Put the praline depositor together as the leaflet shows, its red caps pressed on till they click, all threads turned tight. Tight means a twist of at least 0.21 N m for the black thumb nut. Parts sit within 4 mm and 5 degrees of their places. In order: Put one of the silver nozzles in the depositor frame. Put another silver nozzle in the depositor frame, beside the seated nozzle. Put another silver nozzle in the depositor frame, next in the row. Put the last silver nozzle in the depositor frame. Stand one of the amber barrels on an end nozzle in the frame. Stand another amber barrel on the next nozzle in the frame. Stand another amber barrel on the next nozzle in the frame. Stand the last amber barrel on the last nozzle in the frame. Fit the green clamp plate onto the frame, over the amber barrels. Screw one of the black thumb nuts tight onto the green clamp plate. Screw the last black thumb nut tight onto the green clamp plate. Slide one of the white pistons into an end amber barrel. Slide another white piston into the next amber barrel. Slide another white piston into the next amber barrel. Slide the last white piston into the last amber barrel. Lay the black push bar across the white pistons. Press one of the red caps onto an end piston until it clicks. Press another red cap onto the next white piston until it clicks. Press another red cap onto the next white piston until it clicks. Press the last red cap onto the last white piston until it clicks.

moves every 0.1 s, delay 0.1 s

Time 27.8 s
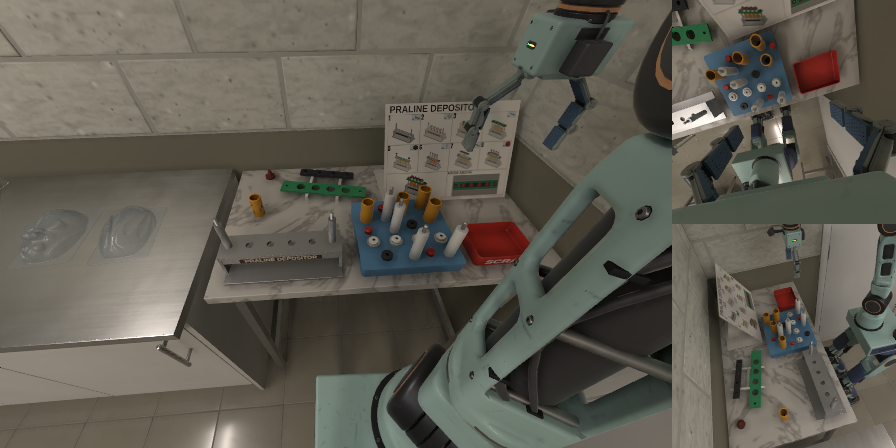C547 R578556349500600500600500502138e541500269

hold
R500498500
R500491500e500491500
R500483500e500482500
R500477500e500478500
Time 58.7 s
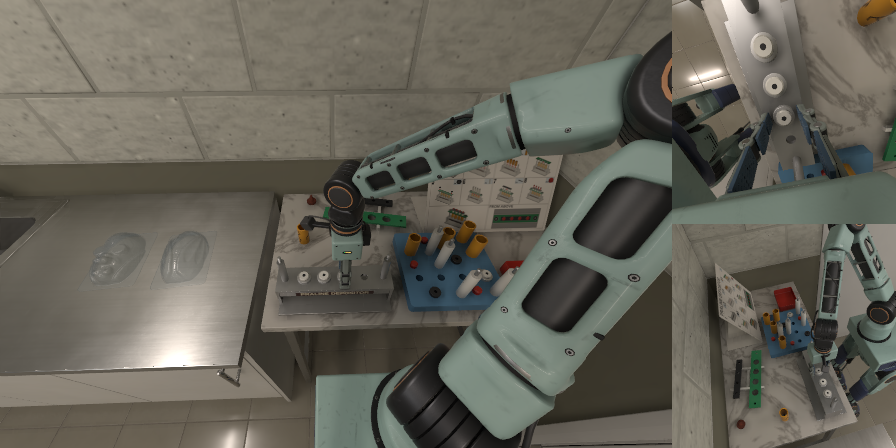C547 R505635333500600501497499600048e569516296

R500498500
R501487500
R503473500
R510461500500502500500e516496474
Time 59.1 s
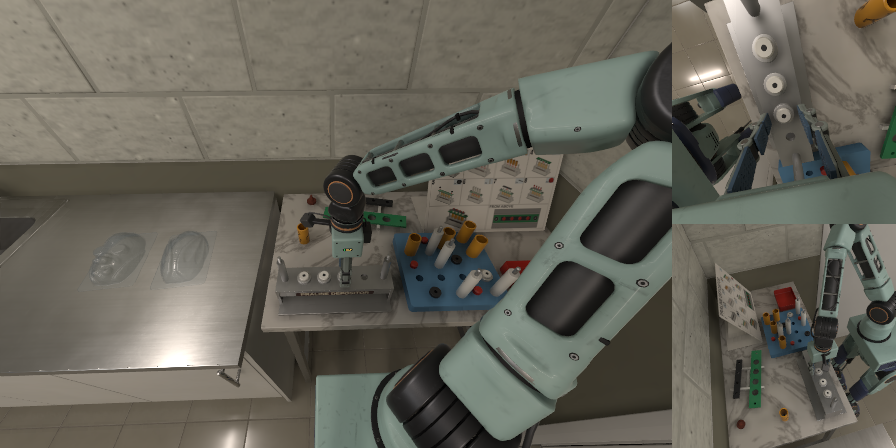C547 R506628332500600501497499600048e570514292

R519456501500504500500e523500469
R531458503500506500500e528504466
R540465503500508500500
R548474504499509500500
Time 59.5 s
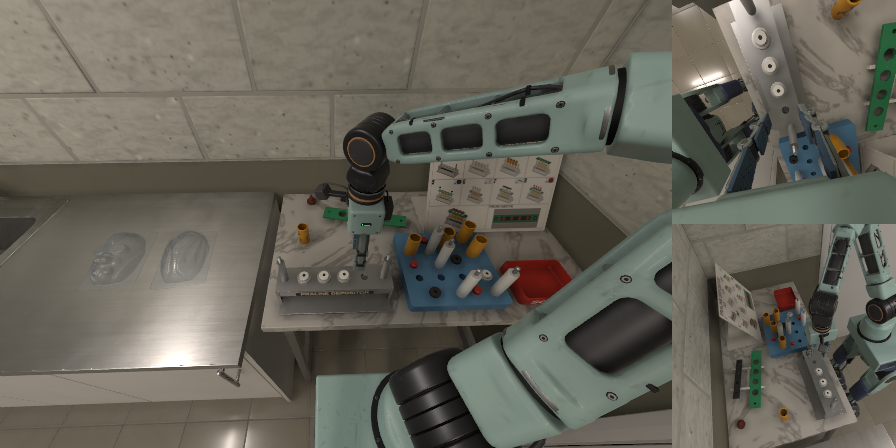C547 R518611333499600501506499600048e582516277

R551482504499510499500
R553488504500510499500
R553491504500510499500
R554495504499511499500
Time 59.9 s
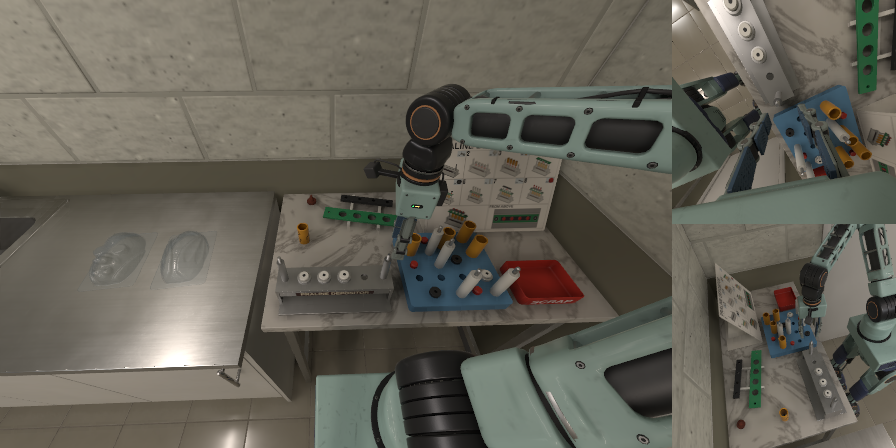C547 R541604335499600501521499598048e592521264

R554498505500511499500
R556500504500511499500
R554502504500511499500
R554506504500511499500
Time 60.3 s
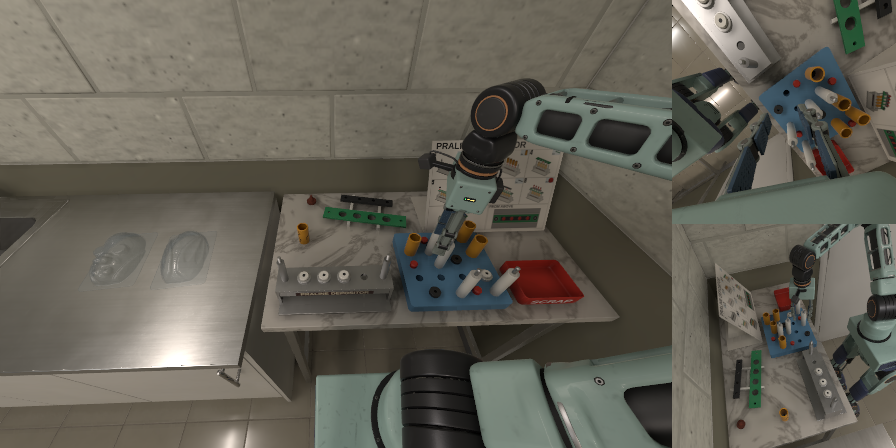C547 R565604336499600501537499593048e597526255

R554508504500510499500
R553512504500510499500
R551517505500510499500
R548524504500509499500e512514499
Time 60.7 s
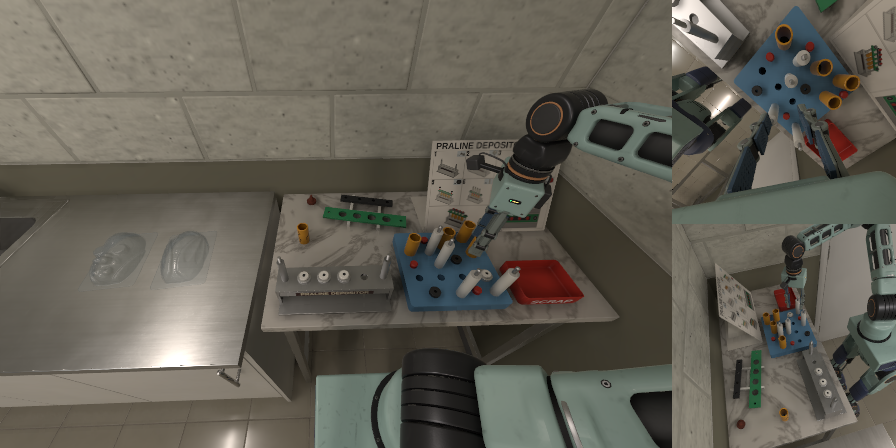C547 R588610338499600500551500586048e601530251

R544530504500508499500e514517501
R535537503501507499500e514518503
R526542503501506499500e513518504
R514541502e511516506
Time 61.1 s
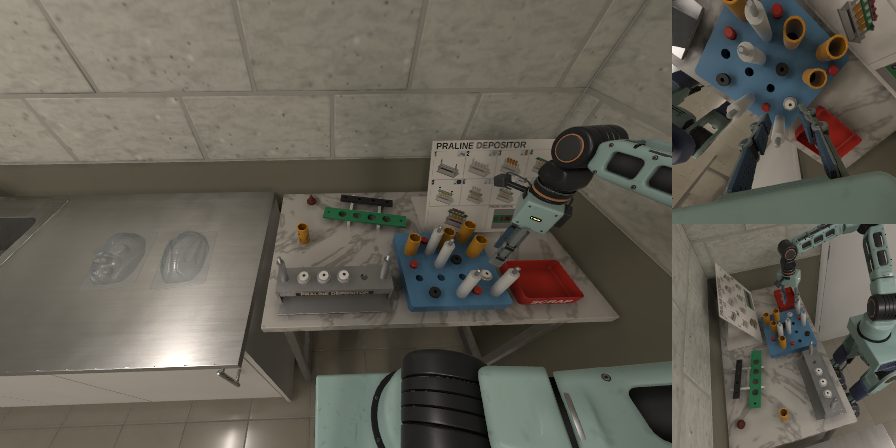C547 R604626339499600501560500580048e607539253

R506535501500501499500e509513506
R502527500
R501518500
R500510500
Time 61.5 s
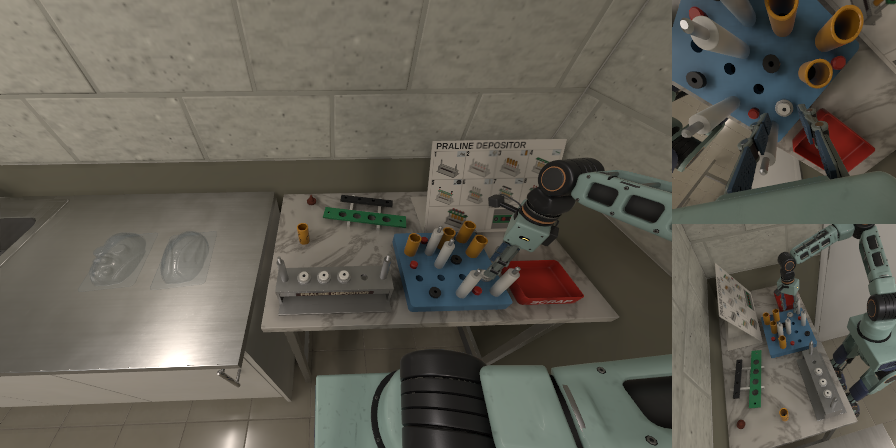C547 R606638339500600500561500579048e611543255

hold
hold
hold
R500509500500501500500
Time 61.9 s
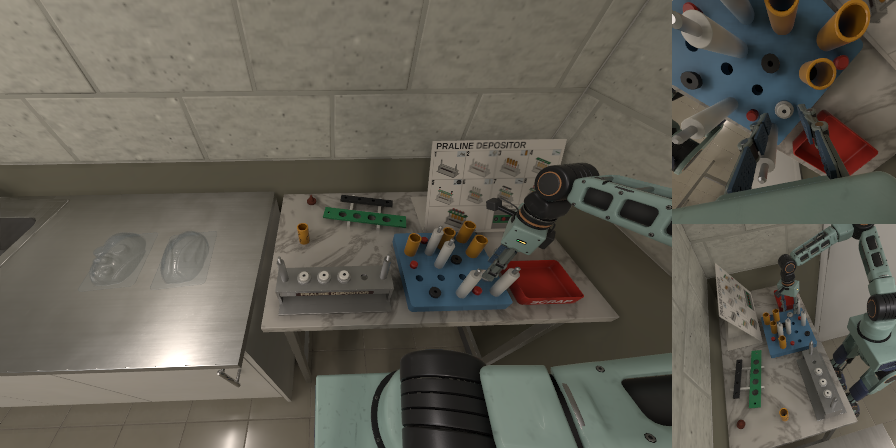C547 R606639339500600500561500579048e611543255

R500519500
R500519500
R500512500
R500506500
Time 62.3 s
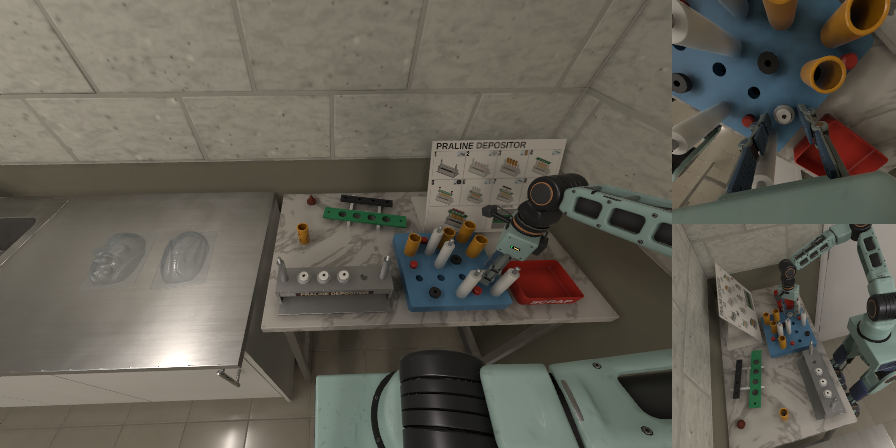C547 R606646339500600500561500579048e612546257

R500502500
hold
R500500500500500500481
hold
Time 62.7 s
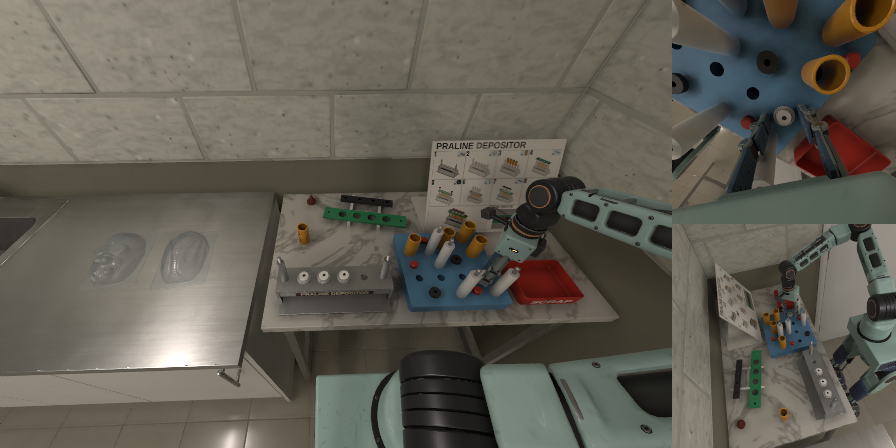C547 R606646339500600500561500579048e612546257

hold
hold
hold
hold
R500498500500500500492e501502497
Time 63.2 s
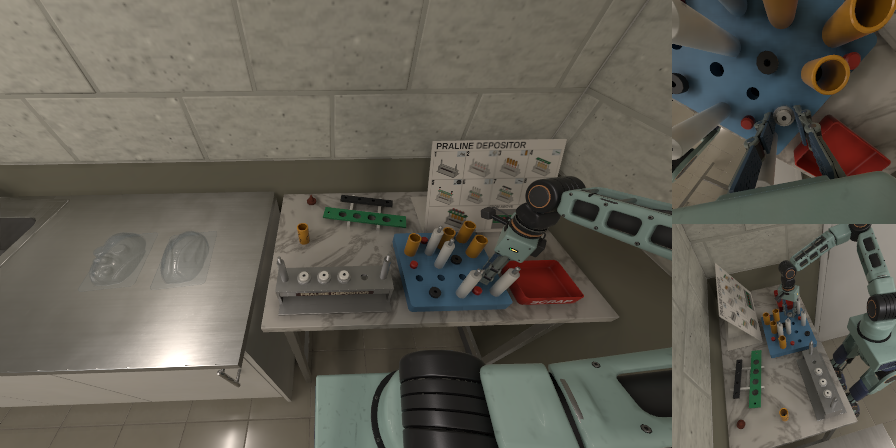C547 R606646339500600500561500579034e612546257

R500486500e499498494
R500472500
R496459499500499500500
R489452499500498500500
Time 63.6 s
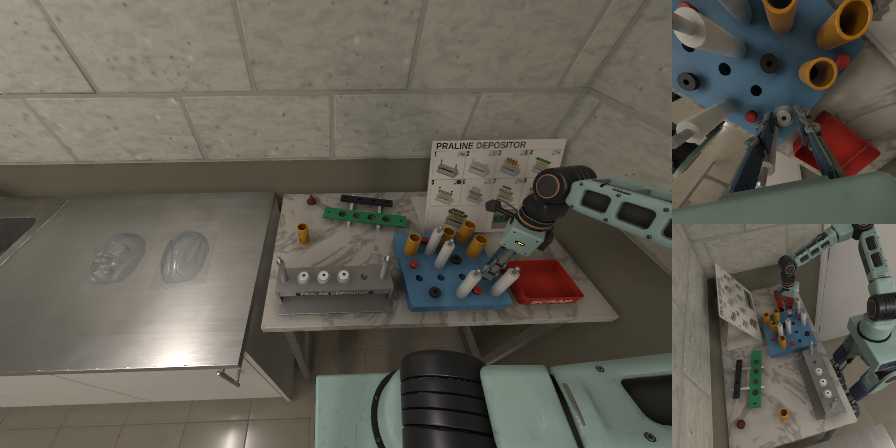C547 R605635339500600501561499579034e609542254

R479451498500496500500e486479493
R470456497499493500500e487483495
R464462497499491501500e487484497
R458465497500490501500e487484499
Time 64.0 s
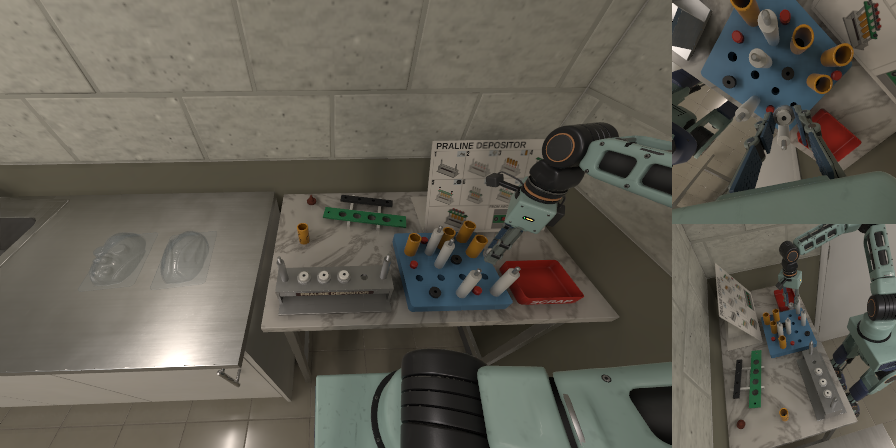C547 R593615338500600501553499585034e603533251

R454471496500490500500e489486501
R452476496499490500500
R449478496499489501500
R448480496499488501500
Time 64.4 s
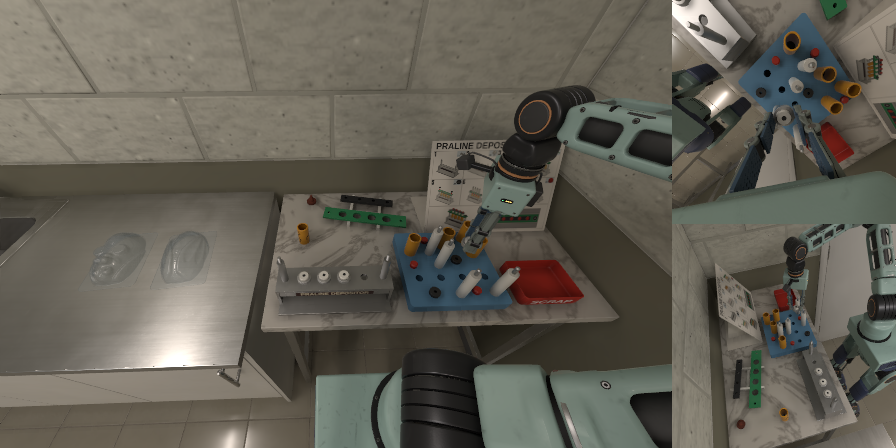C547 R572604337501600501539499592034e598526253

R449483496500488501500
R448486496500488501500
R447488496500488501500
R446491496500488501500
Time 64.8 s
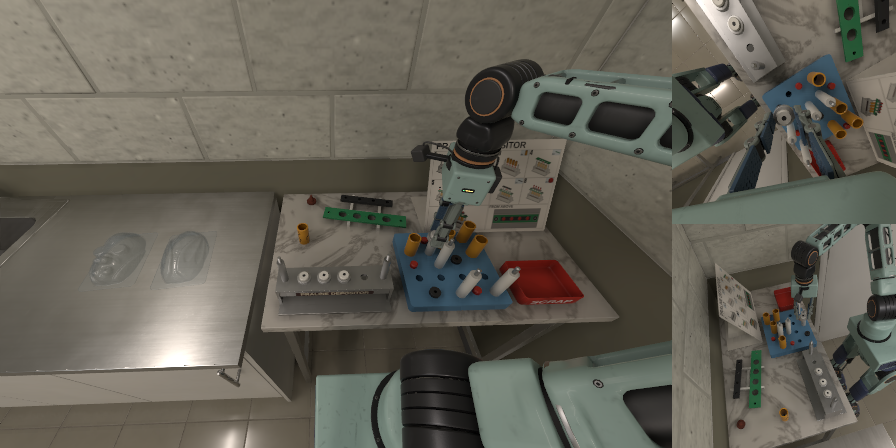C547 R549597335501600501522499598034e593522259

R446497496500488501500
R447503497500488501500
R451515497500489501500
R459528497500491501500
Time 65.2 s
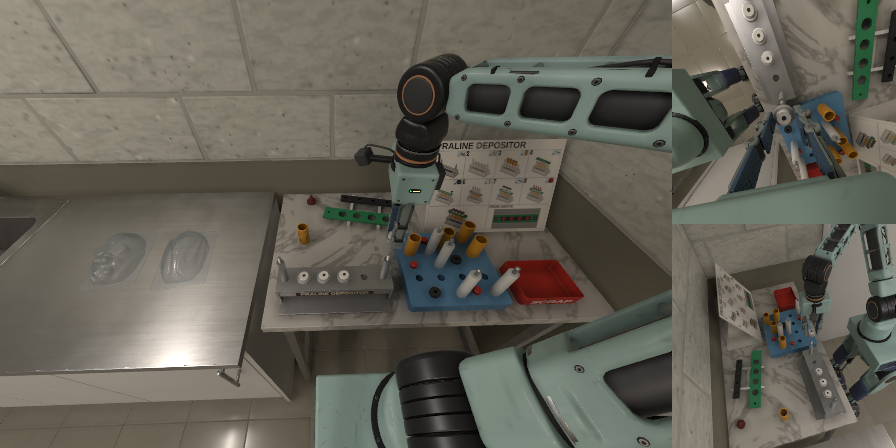C547 R526599333501600501504499600034e586517270

R473539498500494502500
R486547499
R496545500500499501500
R499537500
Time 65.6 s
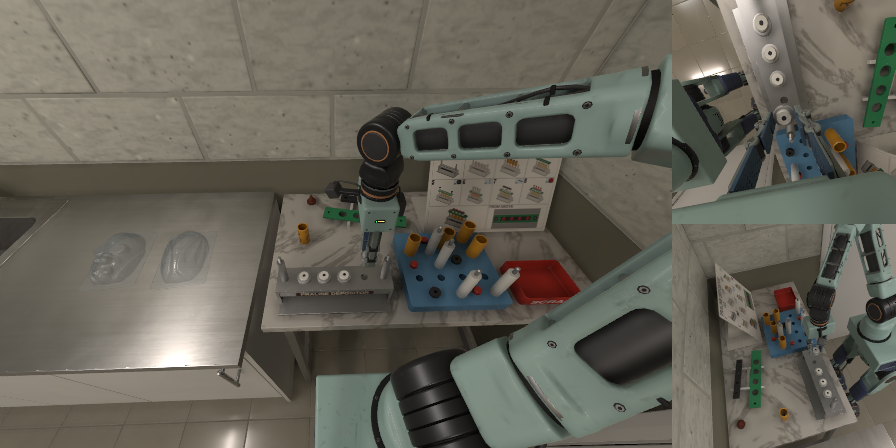C547 R518617333500600500498500600034e580515279

R500527500
R501518500
R501509501
hold
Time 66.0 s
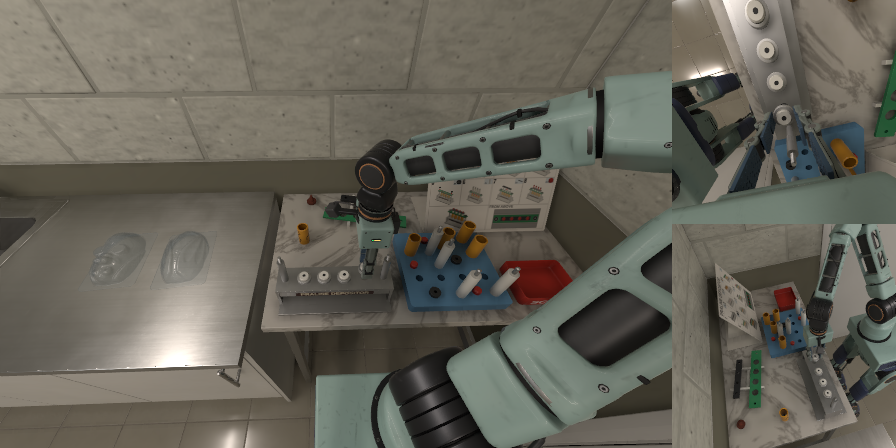C547 R518626333500600500498500600034e579515283

R500500500
hold
R500500500
R500502500
R500506500
R500512500
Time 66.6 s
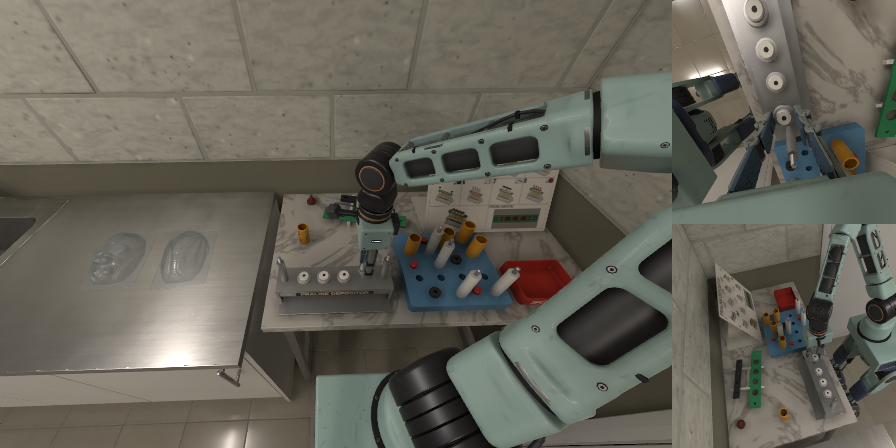C547 R518627333500600500498500600034e578516284

R500517500
R499516500
R500513500
R500507500
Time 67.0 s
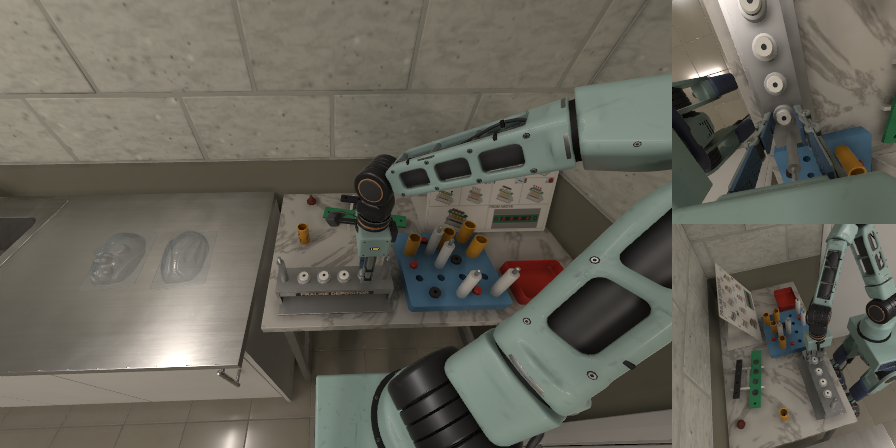C547 R518634333500600500498500600034e576516288

R500502500
hold
hold
R500501500500500500514
hold
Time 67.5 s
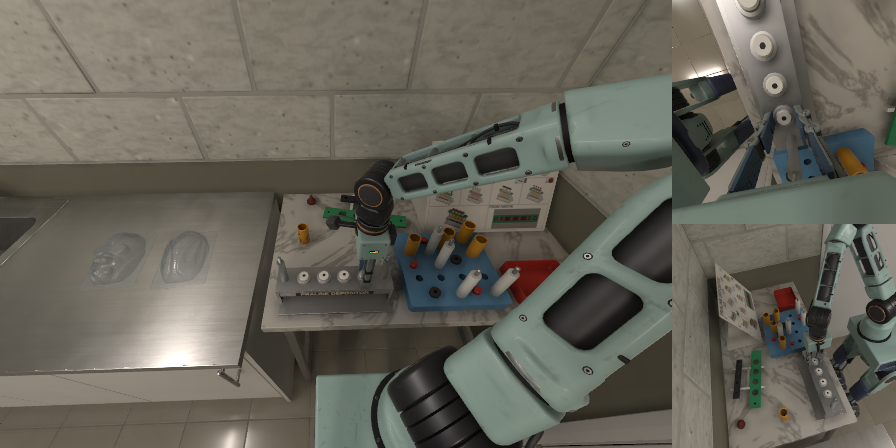C547 R518635333500600500498500600034e576516288

R500500500
hold
R500493500
R500482501
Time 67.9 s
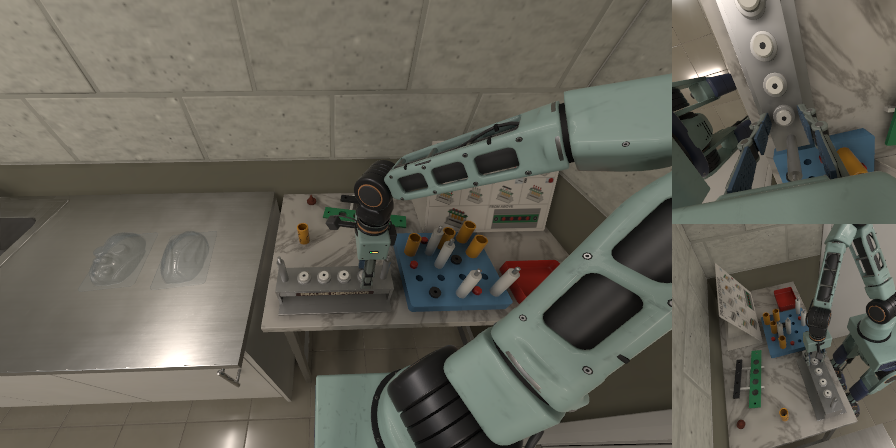C547 R518634333500600500498500600048e577516287

R501469501
R503459502
R507453505
R511452508
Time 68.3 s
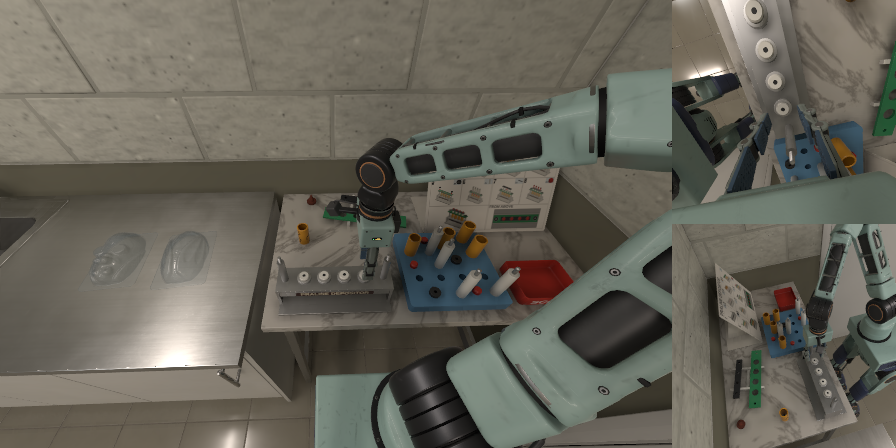C547 R519619334500600501498499600048e580515278

R519459514
R528470521
R535486526
R539502529
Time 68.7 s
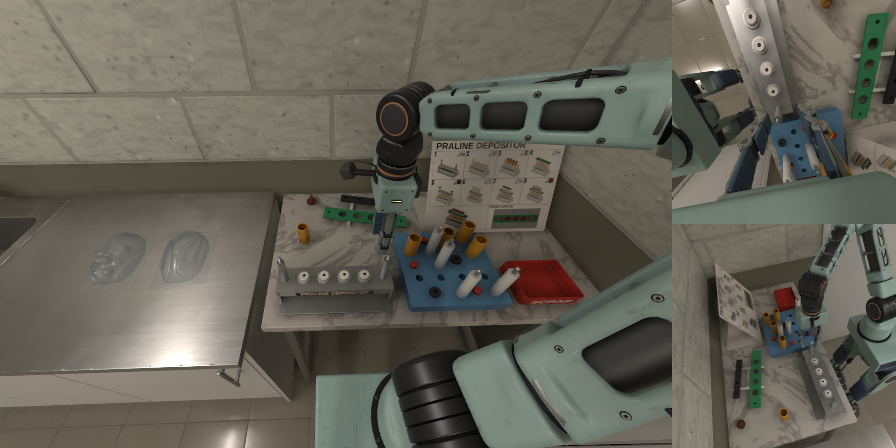C547 R529604341499600501498499600048e586518275

R538514528e515515510
R537520528
R536523527
R534525525
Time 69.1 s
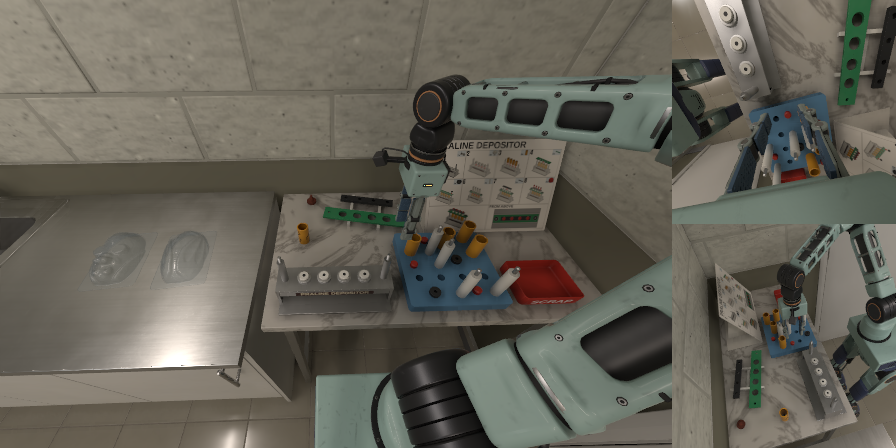C547 R546610353499600500498500600048e592524280

R528525520
R520525516
R511523509
R505519504e506509505
